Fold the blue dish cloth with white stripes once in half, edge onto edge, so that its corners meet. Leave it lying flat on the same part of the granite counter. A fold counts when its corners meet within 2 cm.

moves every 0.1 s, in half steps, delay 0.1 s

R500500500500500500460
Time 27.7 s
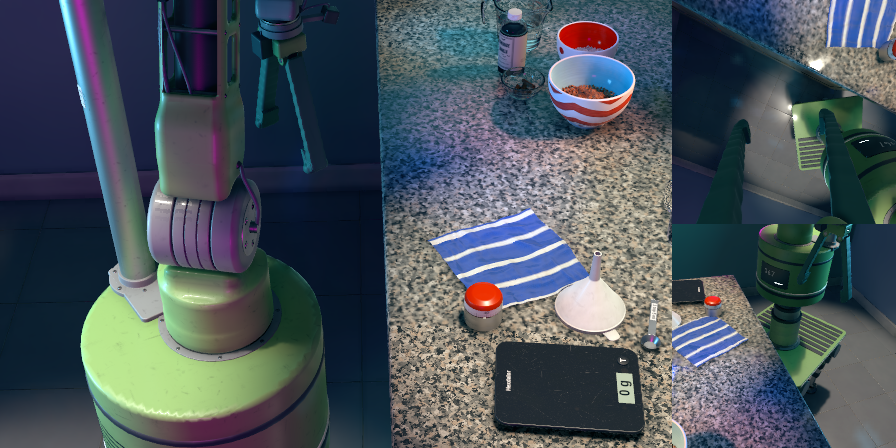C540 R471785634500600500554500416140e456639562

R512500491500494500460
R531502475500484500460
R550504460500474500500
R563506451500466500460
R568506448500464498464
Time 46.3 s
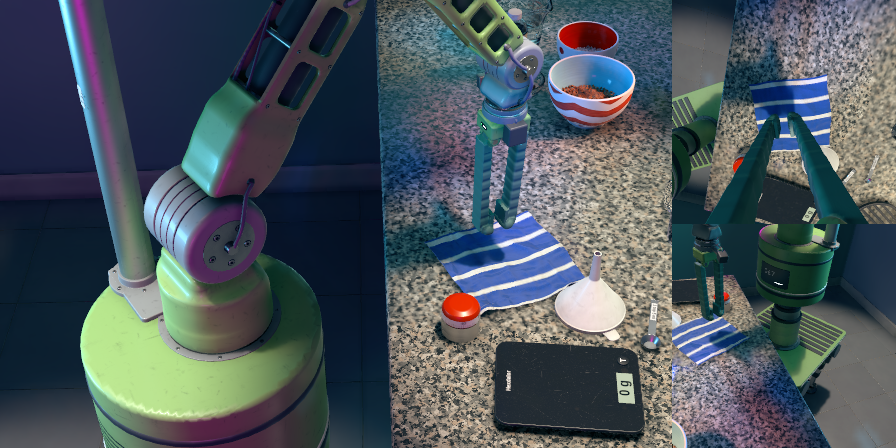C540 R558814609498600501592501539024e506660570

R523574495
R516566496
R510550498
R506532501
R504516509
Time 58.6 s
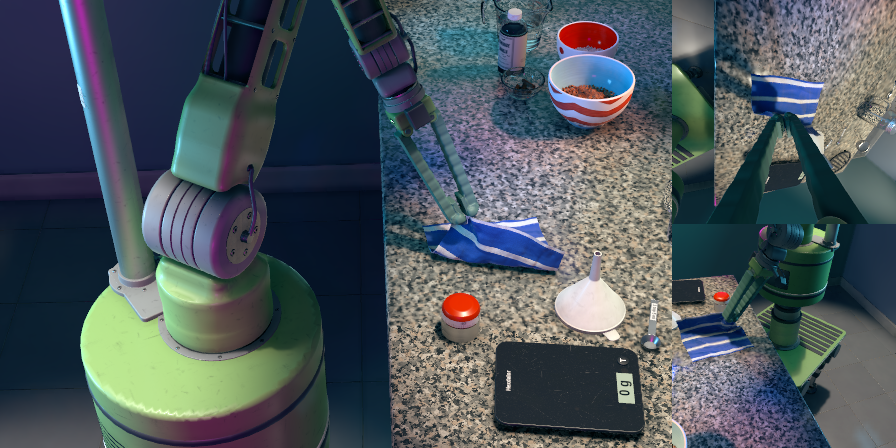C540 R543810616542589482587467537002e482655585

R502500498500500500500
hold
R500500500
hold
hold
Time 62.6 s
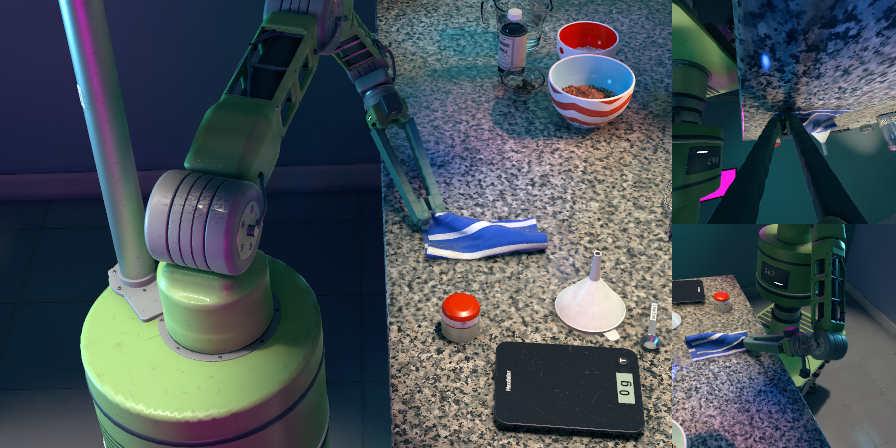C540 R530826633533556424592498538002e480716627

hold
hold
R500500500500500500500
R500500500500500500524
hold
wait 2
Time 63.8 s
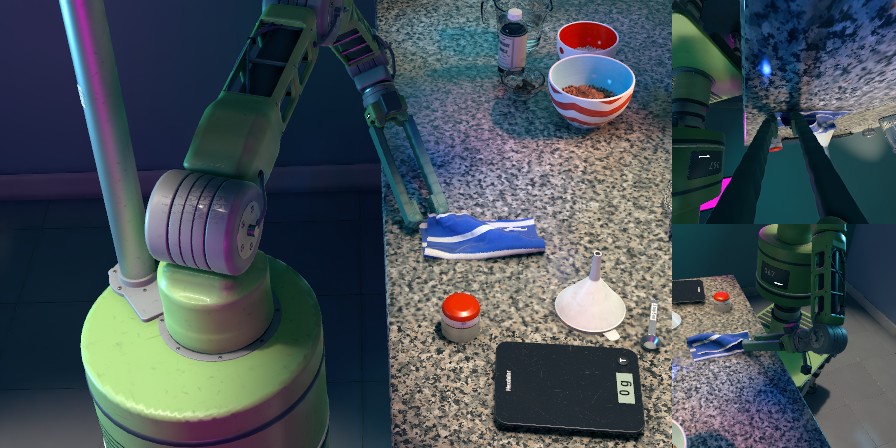C540 R529826634532558425593498538026e481714627

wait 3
R501500504
R498496519
R498492535
R497482544513500501500
R501472543526502504500
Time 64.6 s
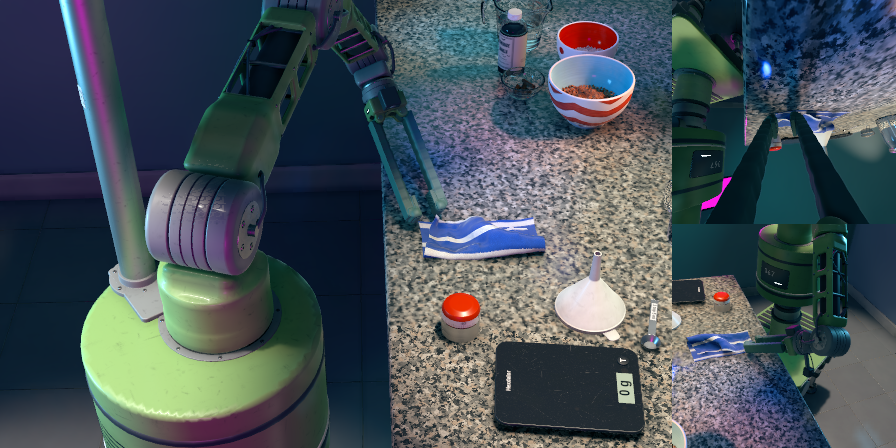C540 R529825638531558425593498537026e480717628

R505466532532506507500
R510470524535506509500
R519472520535508511500
R528470514533510511500
R540472505531510509500
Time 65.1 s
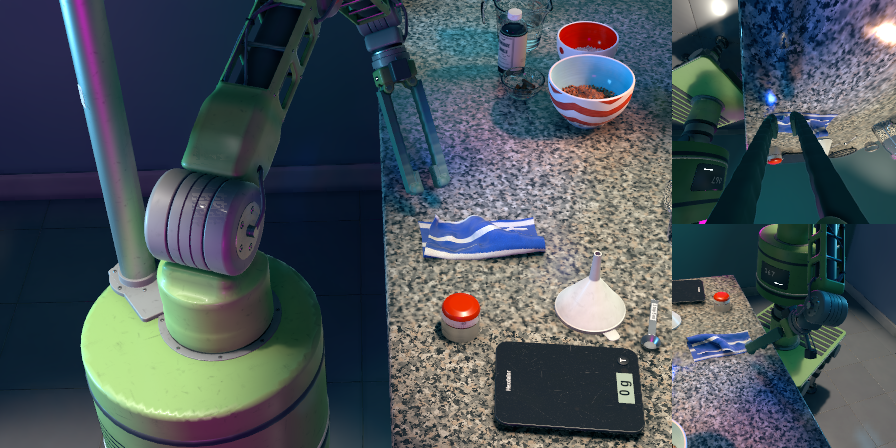C540 R531818646524579444595494532026e483696619

R549476499531512509500
R559480489531516509500
R568486483530516508500
R567496479532516505500
R562502476532516505500
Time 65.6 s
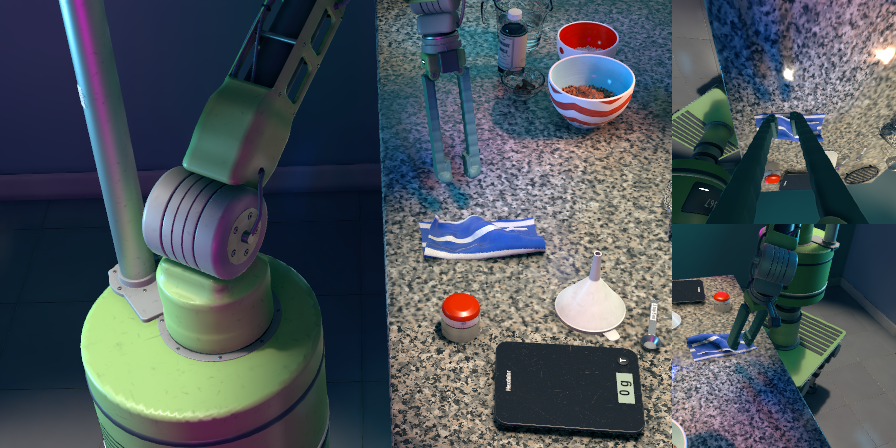C540 R546812645511594467598495518026e495680604

R554506474532514505500
R546510475533512503500
R538514477533510503500
R532514478533510503500
R531516481533510503500
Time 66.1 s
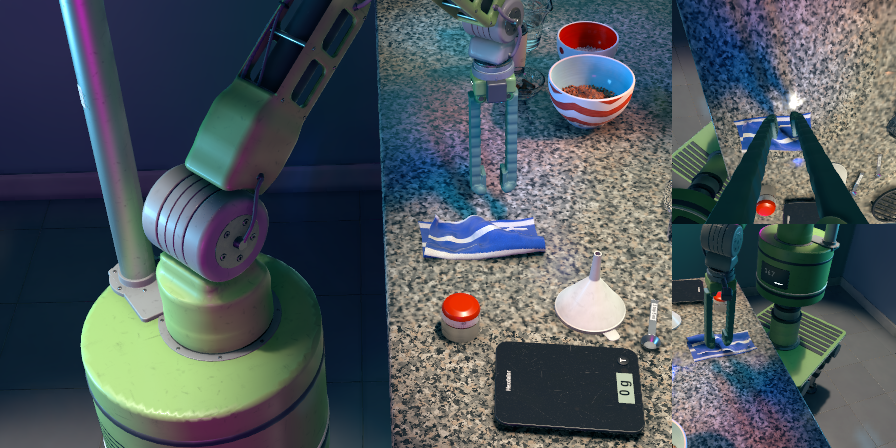C540 R561814638503600500600497503026e506669584

R527516482533510503500
R525516482533508503500
R521516483529506502500
R514510489516504500500
R503502497506502501500
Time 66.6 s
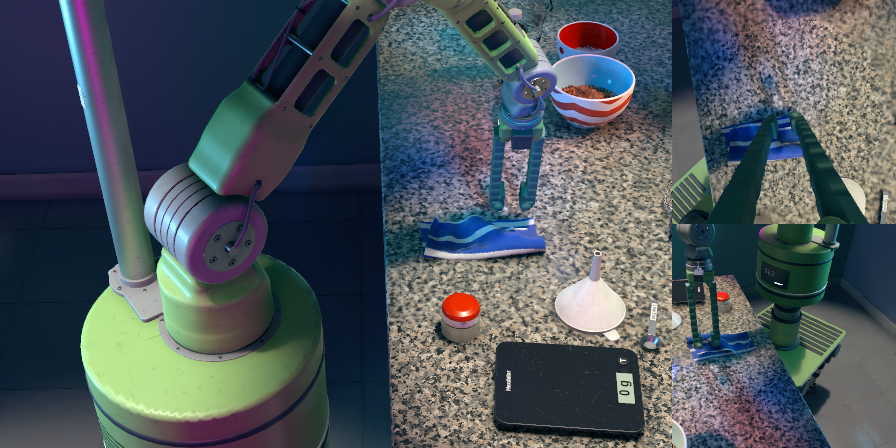C540 R567818634502596527600500495026e512668574

R498500502
hold
R500502500
R502514502496496501500
R506528501492490500500
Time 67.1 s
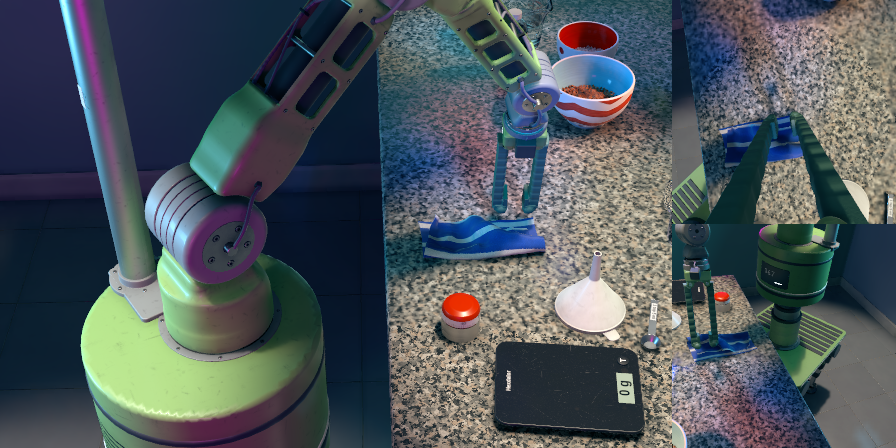C540 R568819633502596529600500494026e514669574

R506536499492490500500
R503536497494494499500
R497530495
R497524495
R497512497
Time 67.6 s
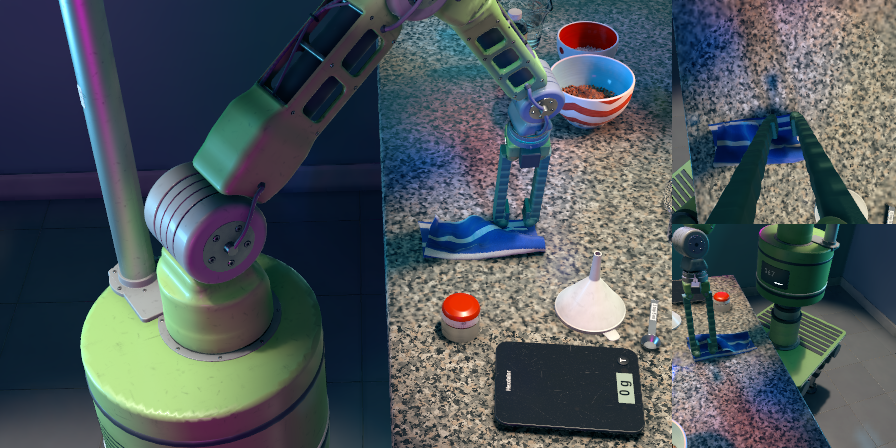C540 R568828632500597524600500500026e517674577

hold
R500500500
hold
hold
R500502500
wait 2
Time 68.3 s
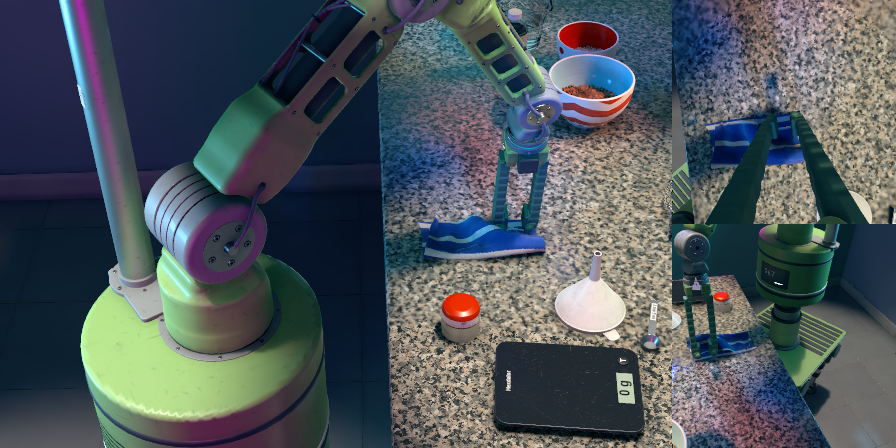C540 R568829632500597524600500500026e517675577

hold
R500502500502500500490
R500502500502500500490
R500502500500500500490
hold
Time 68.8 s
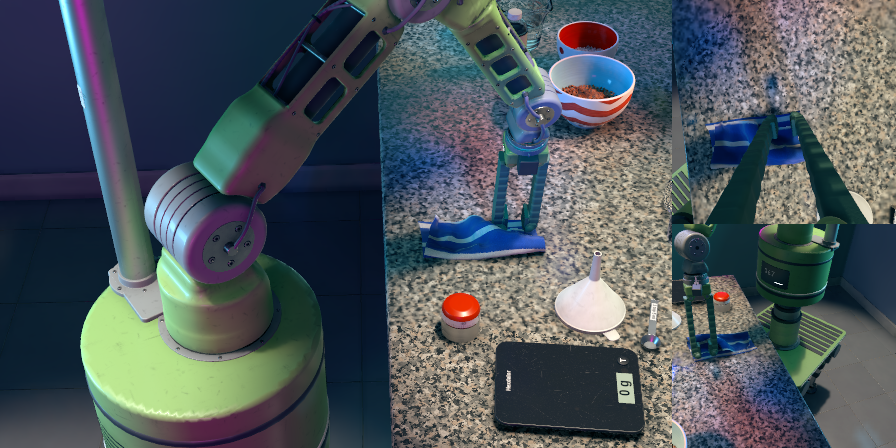C540 R568829632500597525600500500026e517675577

hold
R500502500500500500490
R500502500500500500492
R500502500500500500492
R500502500500500500492
hold
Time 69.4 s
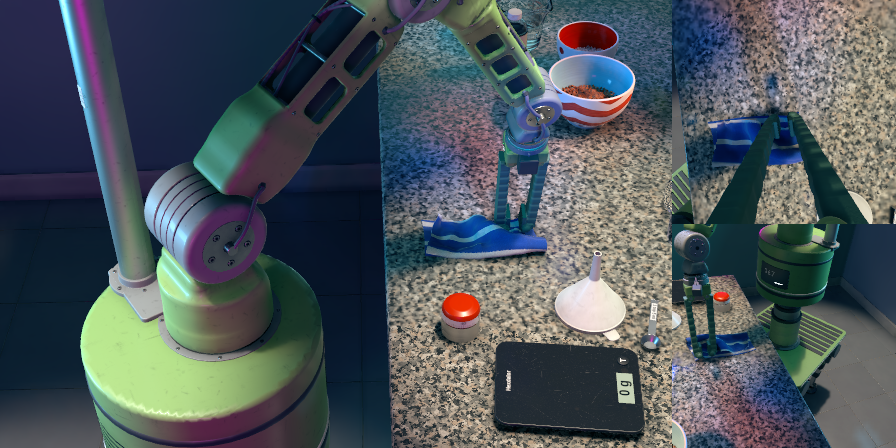C540 R568829632500597525600500500015e517675577

R500502500500500500495
hold
hold
hold
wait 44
R500492502
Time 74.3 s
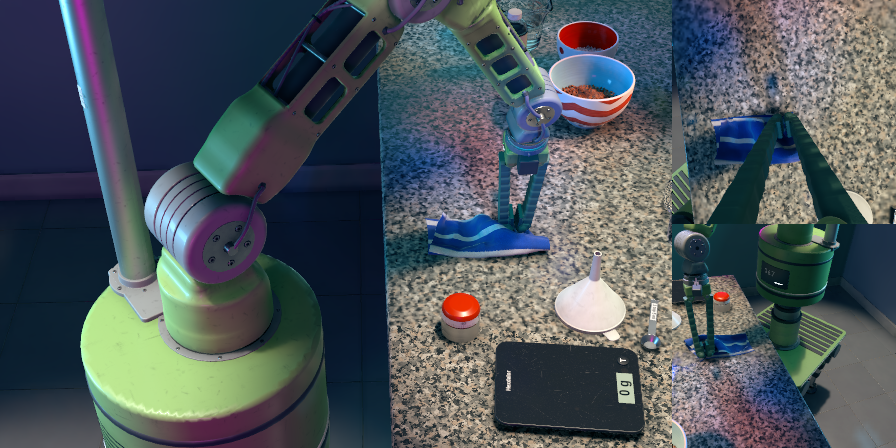C540 R568829632500597525600500500002e517675577

R502484502
R503480505
R506480507
R506482509
R506486509
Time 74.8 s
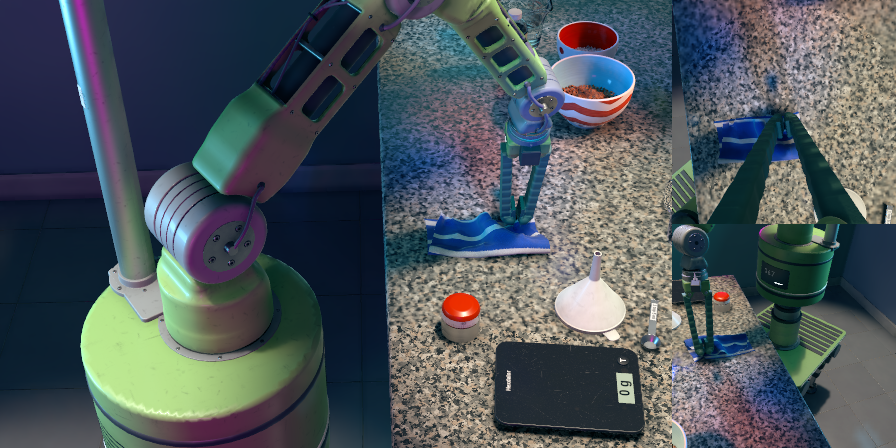C540 R569825633500597525600500500002e516673576

R503492505
hold
hold
R508502506
R514504515498502500500
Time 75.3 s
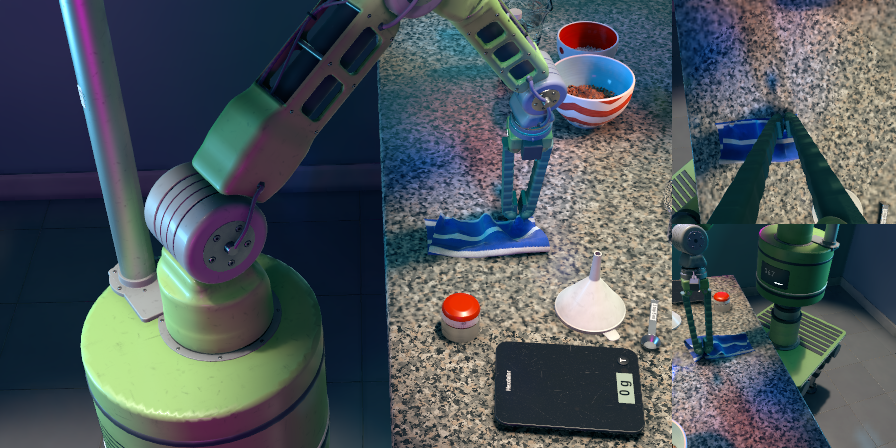C540 R570824634500597525600500500002e516673576

R517508519496500501500
R517510519
R514512515498500498500
R511512512
R506506509
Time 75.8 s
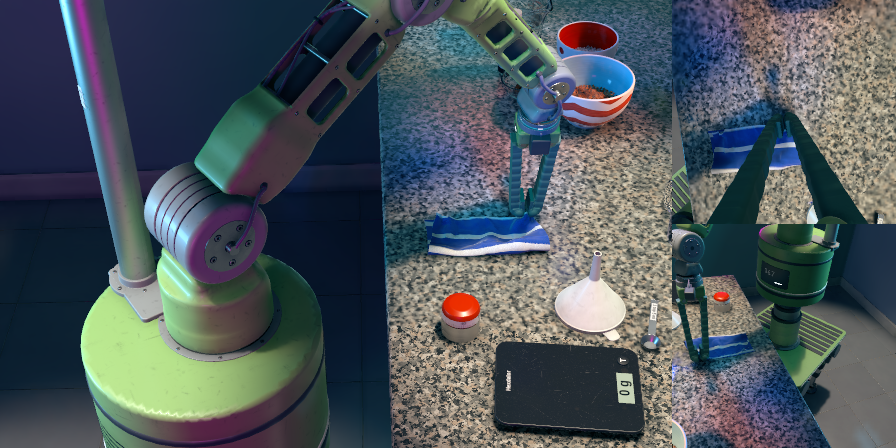C540 R574826639500598522600500500002e518678580

hold
hold
hold
hold
hold
hold
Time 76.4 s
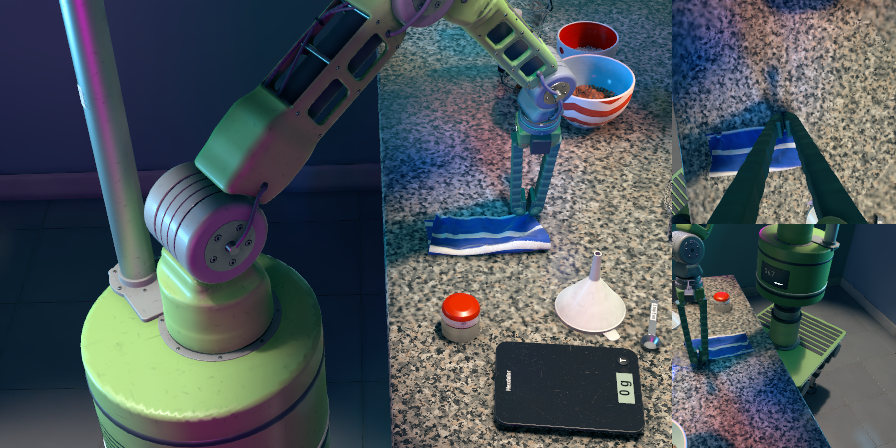C540 R574827640500598522600500500002e518678581

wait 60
R500502500500500500523
hold
R500500500
hold
hold
hold
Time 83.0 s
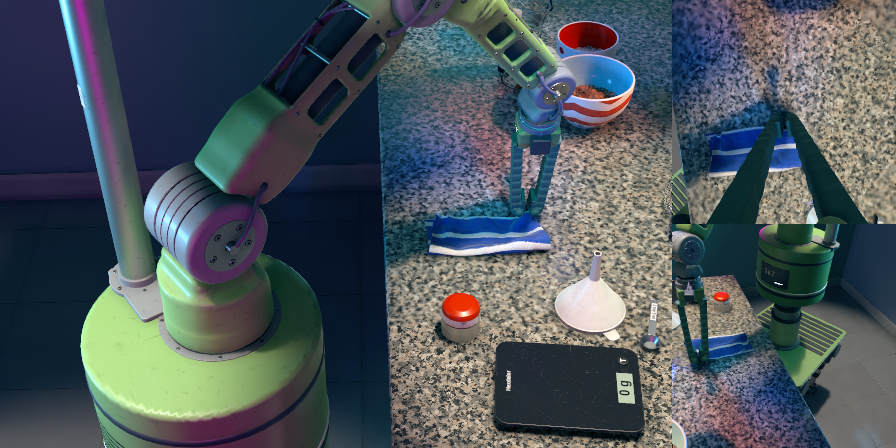C540 R574827640500598522600500500010e518679581

hold
hold
hold
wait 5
R500496508498500500500
R499486525494500501500
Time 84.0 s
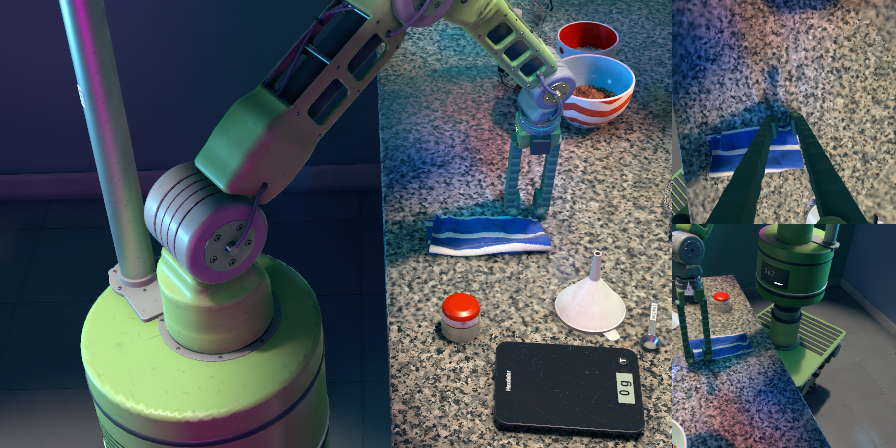C540 R574827640500598522600500500025e518679581

R485474532492500500500
R465458526492500500500
R444454517492500500500
R430468508490500500500
R423486503490500500500
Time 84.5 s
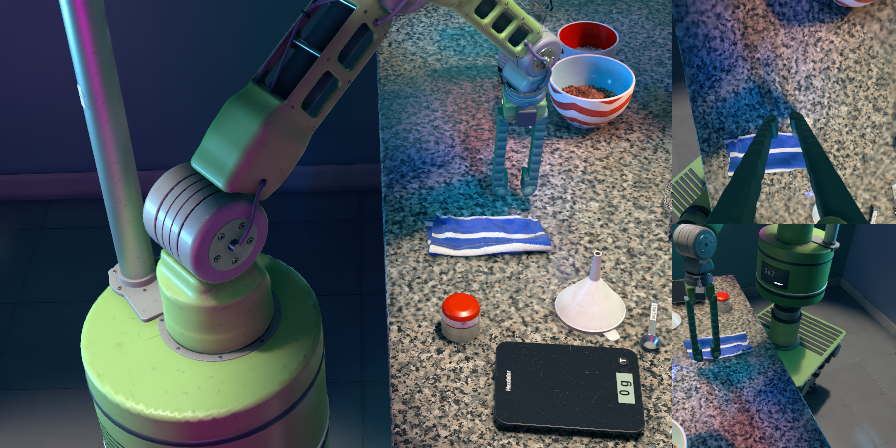C540 R567818646500599516600500500025e511674584

R420496500492500502500
R420502498492500502500
R420506498492500502500
R429506502494500501500
R445504500494500501500
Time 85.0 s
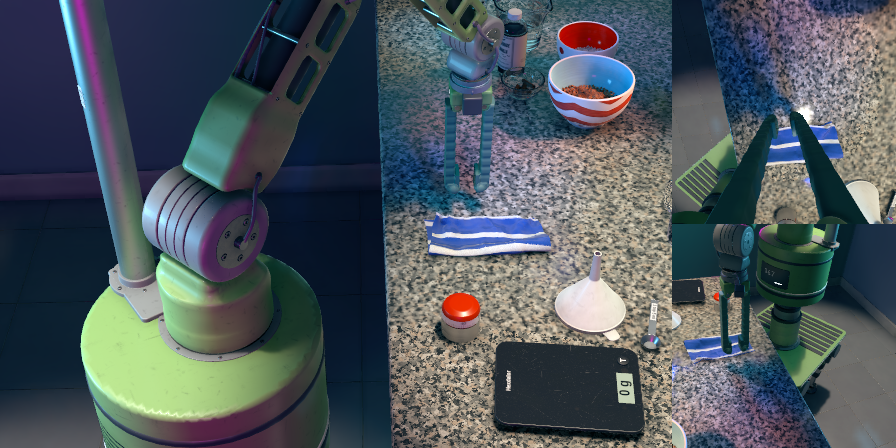C540 R545817645501600508600499500025e499667588

R465502500
R484502500
hold
hold
hold
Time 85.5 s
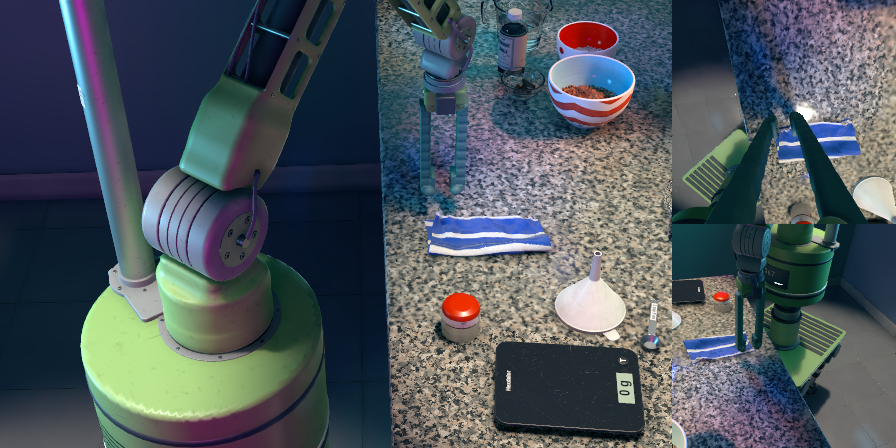C540 R537818645501600505600499500025e495665589

R506504490498500502500
R512508481495500503500
R515510476495500503500
R513512477495500503500
R511514477
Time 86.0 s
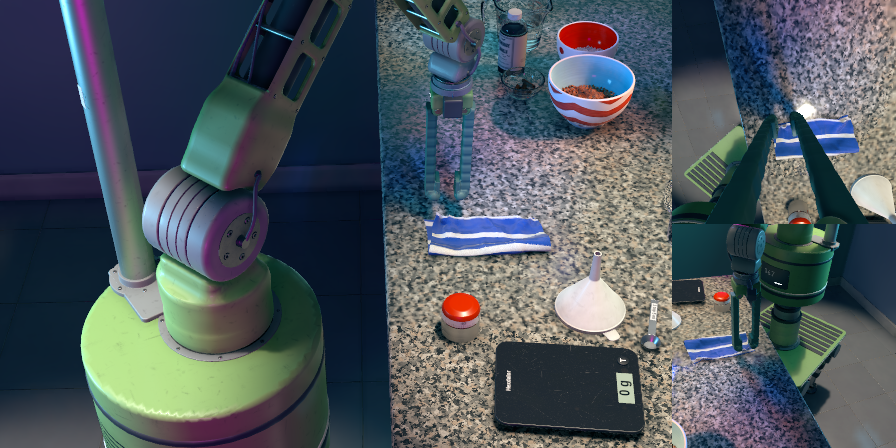C540 R539820641498600502600502500025e498667589

R512516479496502501500
R509522484
R504526489
R496526493
R491524498
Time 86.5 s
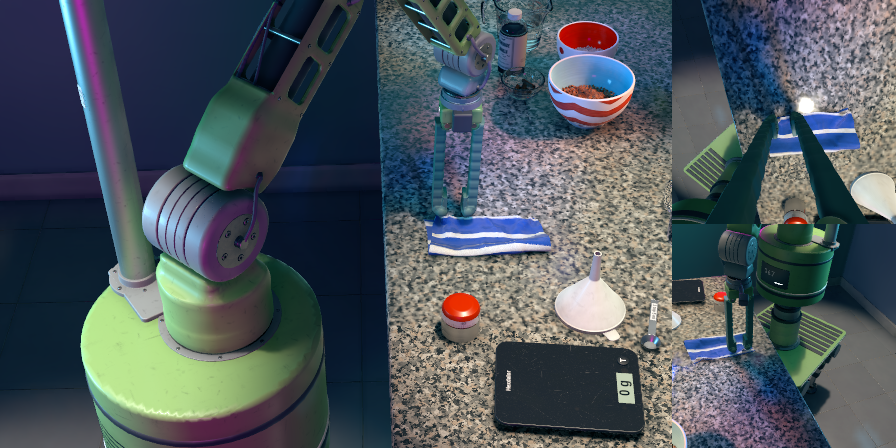C540 R541825637497600500600503499025e501670590

R488522501
R486520501
hold
R498502500
hold
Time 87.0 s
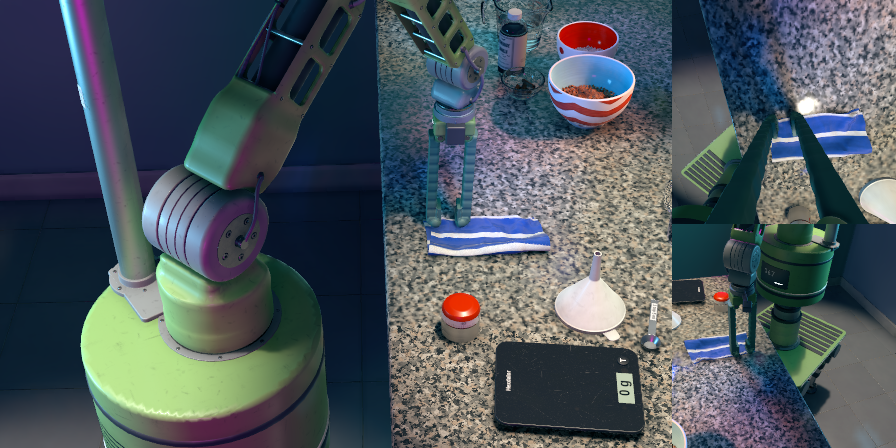C540 R539830637498600500600502499025e501672591

hold
R503476495500500500535
R510452490
R529448475502500498500
R549458460
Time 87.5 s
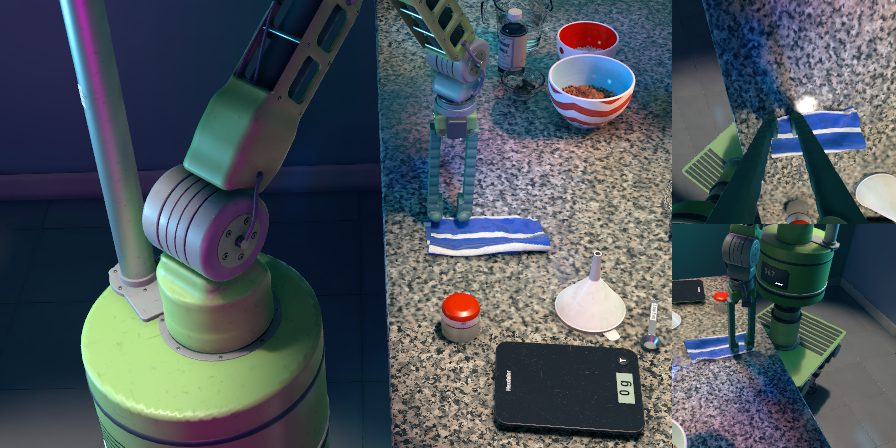C540 R541823635498600500600502499026e500667587

R561470451
R567478450498500498500
R570492454
R571506459
R562532466500500498500
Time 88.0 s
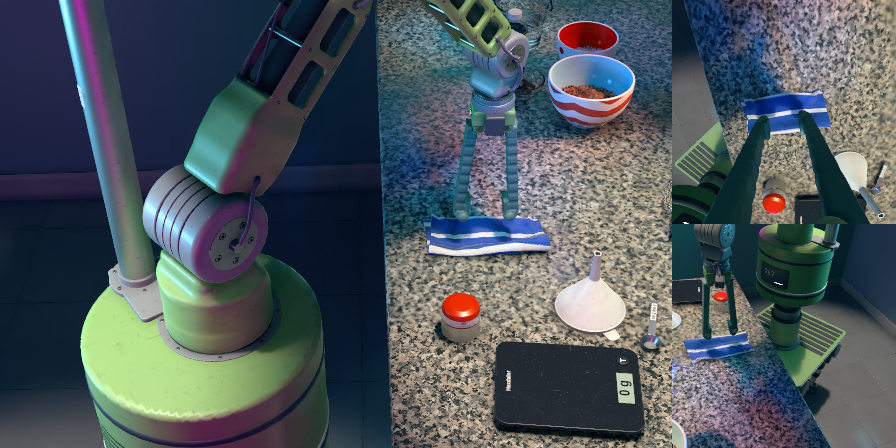C540 R556817624499600500600501499060e506666579

R548552477
R524554488
R508544498
R498524502
R498508502
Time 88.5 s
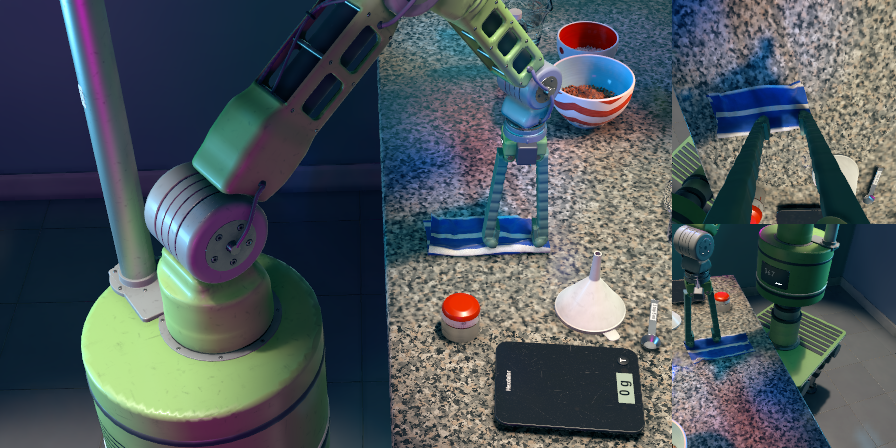C540 R566829618499600500600501499060e515675580

hold
hold
R497478503500500500490
R489456507500500500490
R474448520506500499490
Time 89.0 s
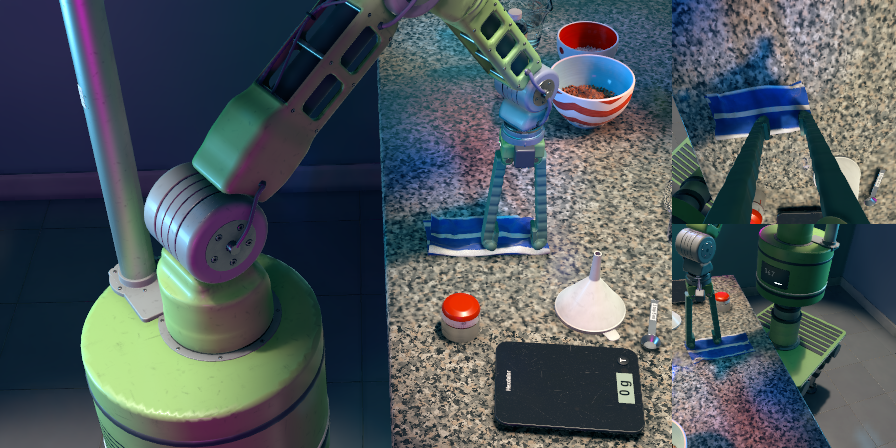C540 R566826619500600500600500499060e513672579

R459456536510500500500
R449468546515500501467
R443480550515500503500
R440486550516498500500
R439492549516500500500
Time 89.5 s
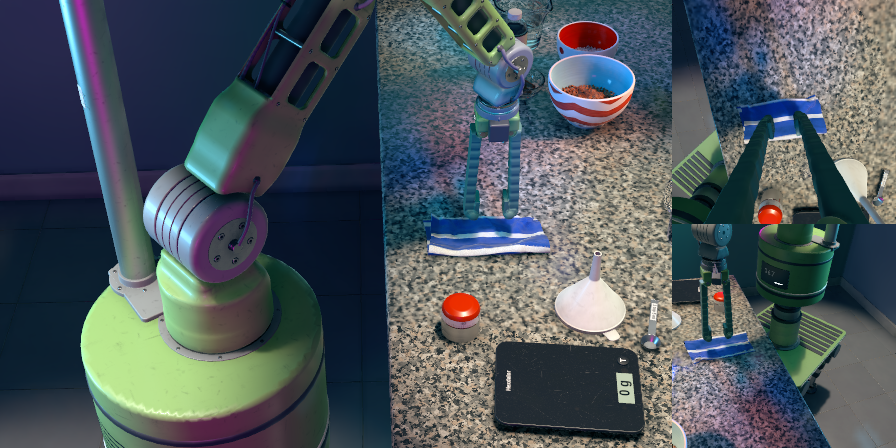C540 R553817630501599511600500499032e503662578

R438506543515500501500
R443520539515500503500
R453526529513500501500
R467526518508500500500
R483516508
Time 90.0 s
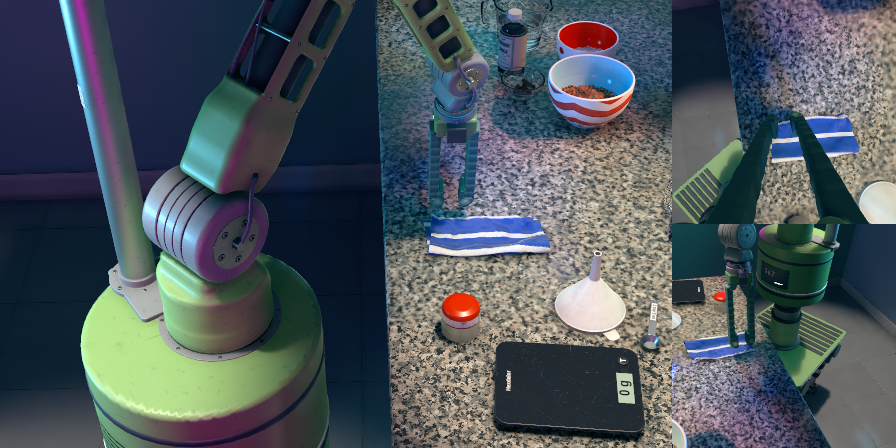C540 R539820639501597523600499499026e498661580

R496506501502500502500
hold
hold
R500508502
R500520502
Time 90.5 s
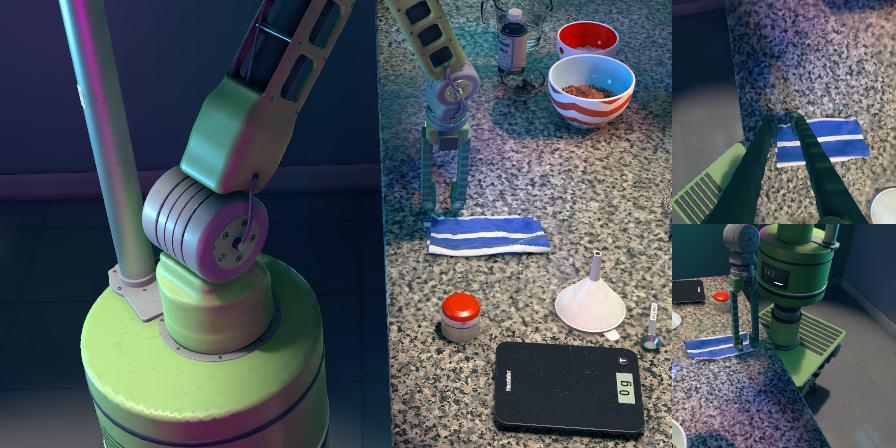C540 R537822640501597525600500499026e499662581

R500526502
R500524502
R498522500
R498518500
R498512500
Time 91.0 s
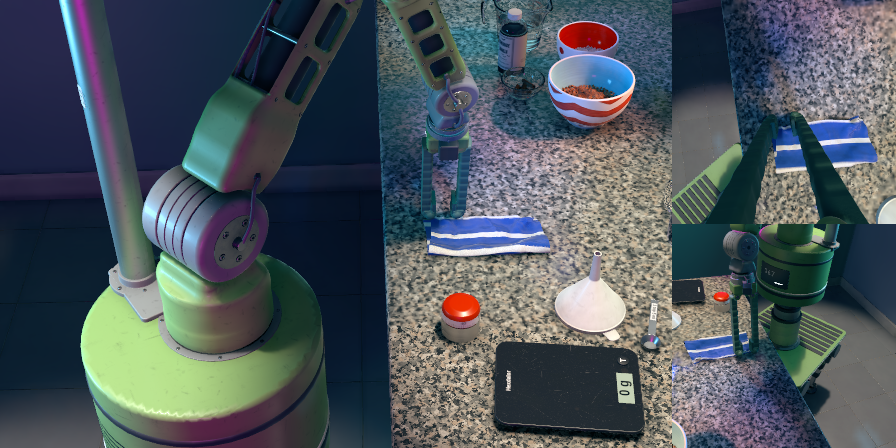C540 R537828641500597525600500499026e501666584

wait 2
R500500500500500500490
R500500500500500500490
R500500500500500500490
hold
R500500500500500500490
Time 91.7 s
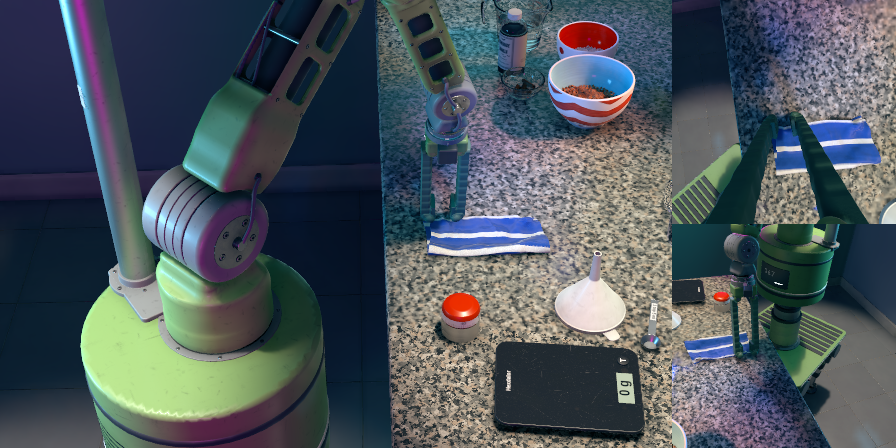C540 R537829641501597525600500499021e501666585

R500500500500500500491
R500500500500500500493
R500500500500500500495
hold
hold
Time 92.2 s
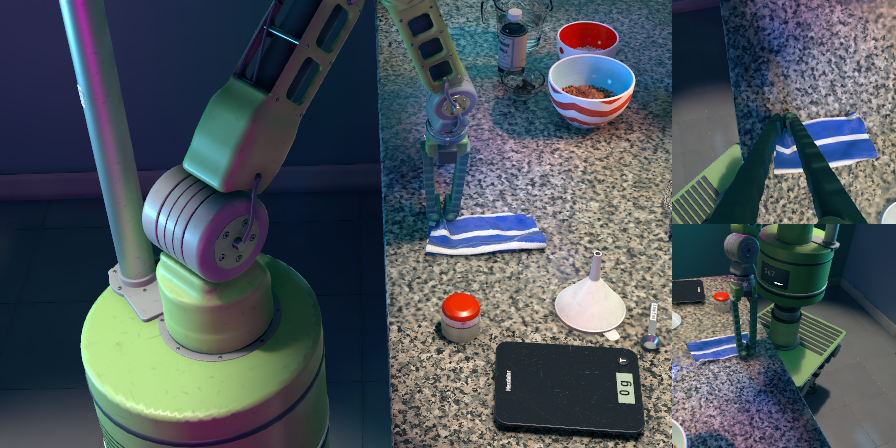C540 R537829641501597525600500499003e501666585

hold
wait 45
R500492500
R498482500
R496480501
R494482499
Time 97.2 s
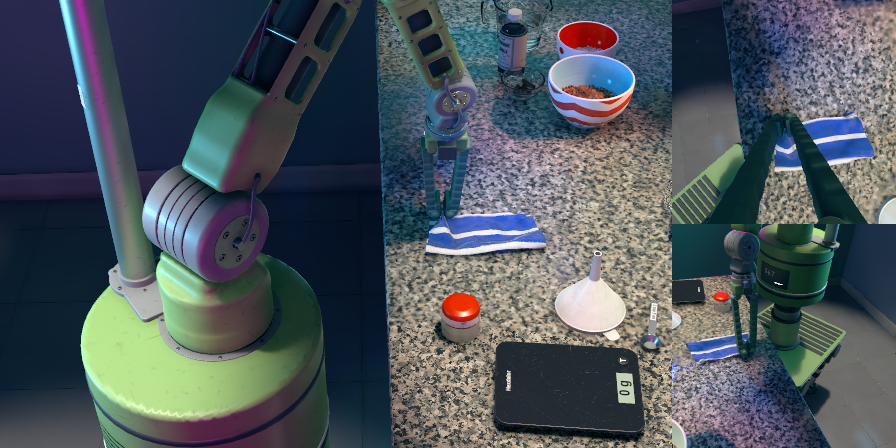C540 R536827641501597525600500499003e501665584

hold
hold
R500500500
hold
hold
R500510500
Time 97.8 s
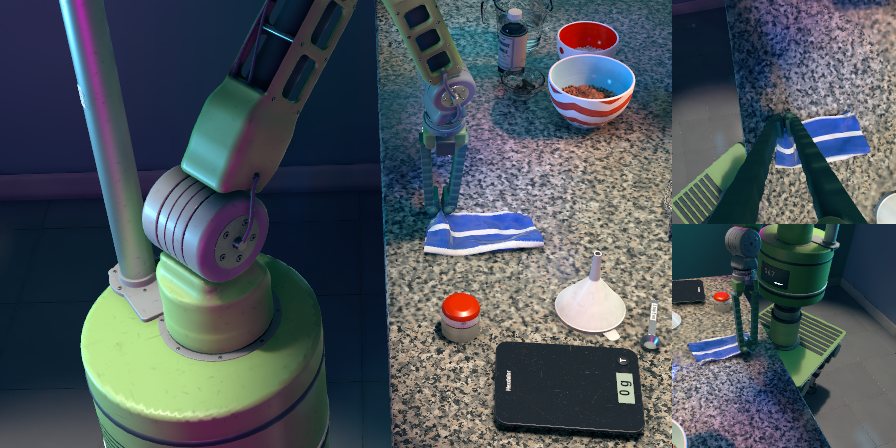C540 R536825641501597525600500499003e499663583

R502518502
R502520502
R502516500
R500510498
R500504500
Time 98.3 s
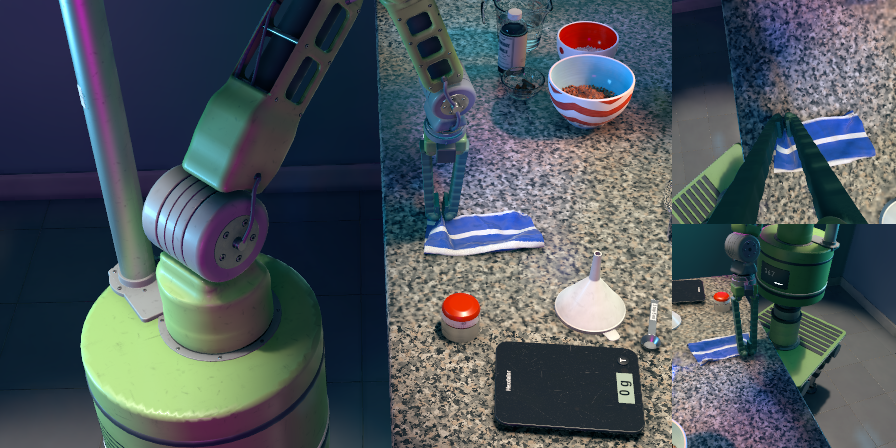C540 R536829641501597525600500499003e501666585

hold
hold
hold
R500500500500500500526
hold
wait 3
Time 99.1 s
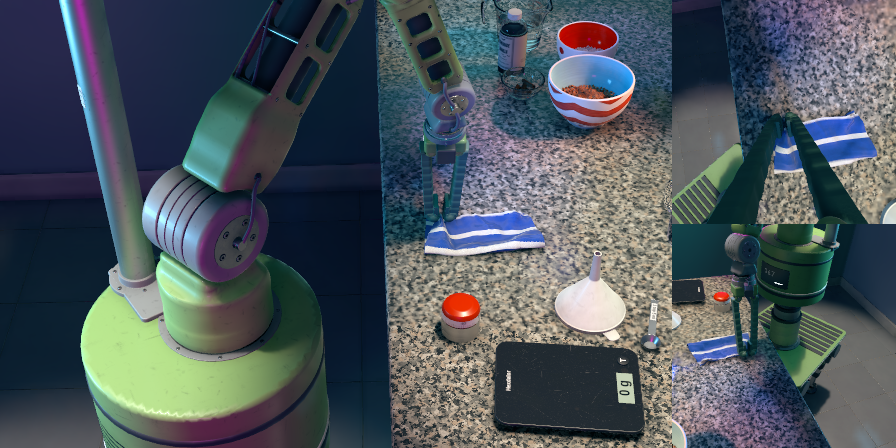C540 R536829641501597525600500499013e501666585

hold
hold
hold
R498500500
R492500500
R487500499
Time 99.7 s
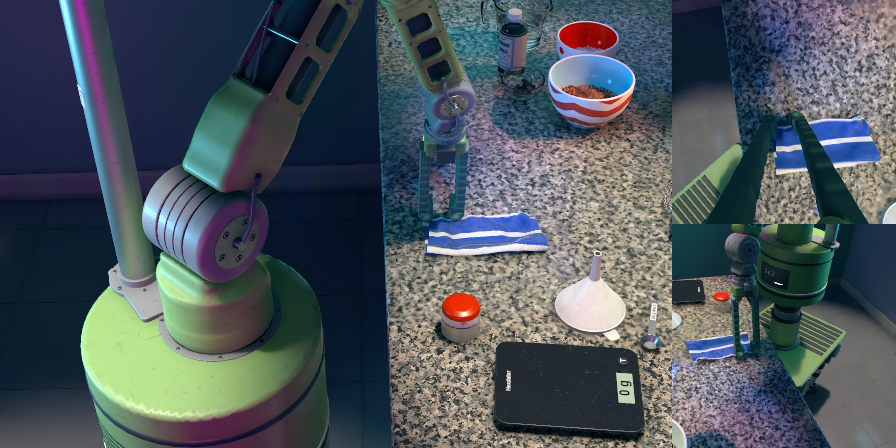C540 R536829641501597525600500499029e501666585

R487500499
R492502500
R496502499
hold
R498500500
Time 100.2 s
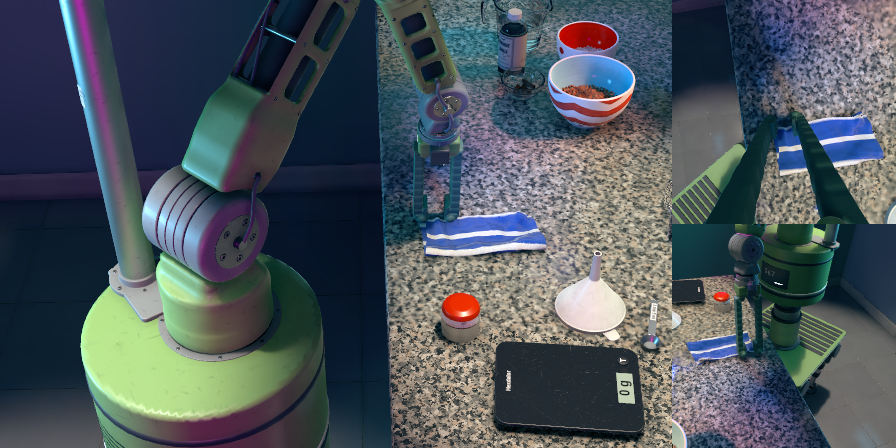C540 R533829641501597525600500499029e500665585

hold
hold
hold
R502478502498500500540
R503456503496500501540
R512442510492500502540
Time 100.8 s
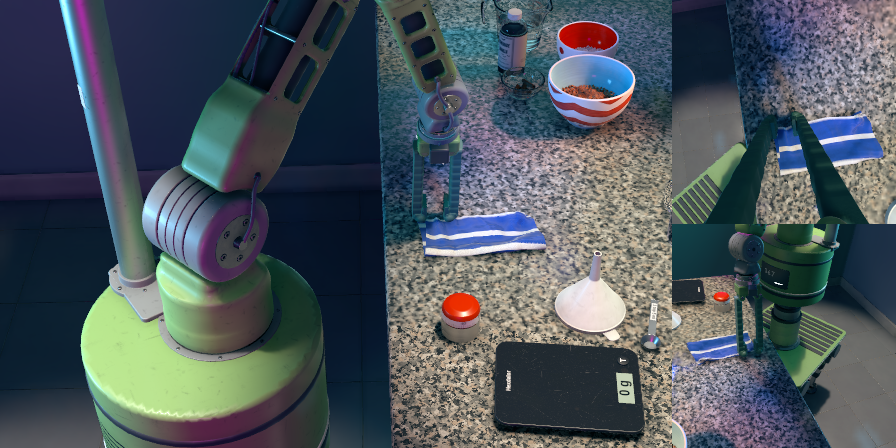C540 R533828641500597524600500499029e499664584

R524438515488500501540
R538440522485500499540
R543448525484500500540
R549454526482500500540
R551460525480500500540
